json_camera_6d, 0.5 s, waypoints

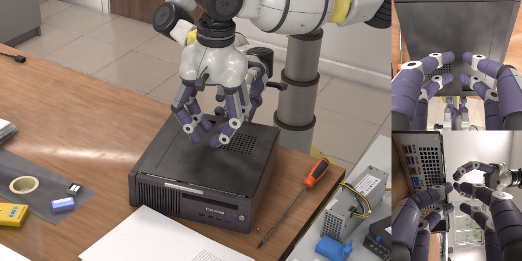R 94 -67 1581, -32 42 -85, 6 -89 -46, 14, tips 29 -20 235, 29 20 234, -29 20 234, -29 -19 234. L 37 3 1428, -3 84 55, -94 -20 27, 18, tips 30 26 233, 29 -17 233, -29 -20 232, -29 19 233. Camera 930, 2 -84 -55
{"right": {"position": [0.094, -0.067, 1.581], "rotation": [0.947, 0.192, -0.256, 0.056, -0.887, -0.459], "gripper": 0.014, "thumb": [0.029, -0.020, 0.235], "index": [0.029, 0.020, 0.234], "middle": [-0.029, 0.020, 0.234], "ring": [-0.029, -0.019, 0.234]}, "left": {"position": [0.037, 0.003, 1.428], "rotation": [-0.333, 0.509, -0.794, -0.942, -0.203, 0.266], "gripper": 0.018, "thumb": [0.030, 0.026, 0.233], "index": [0.029, -0.017, 0.233], "middle": [-0.029, -0.020, 0.232], "ring": [-0.029, 0.019, 0.233]}}

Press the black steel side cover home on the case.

{"right": {"position": [0.108, -0.113, 1.607], "rotation": [0.947, 0.194, -0.254, 0.061, -0.890, -0.453], "gripper": 0.044, "thumb": [0.029, -0.039, 0.234], "index": [0.029, 0.039, 0.234], "middle": [-0.029, 0.039, 0.234], "ring": [-0.029, -0.039, 0.234]}, "left": {"position": [0.047, -0.041, 1.404], "rotation": [-0.321, 0.514, -0.795, -0.947, -0.194, 0.257], "gripper": 0.126, "thumb": [0.030, 0.075, 0.234], "index": [0.029, -0.077, 0.235], "middle": [-0.029, -0.076, 0.234], "ring": [-0.029, 0.076, 0.234]}}
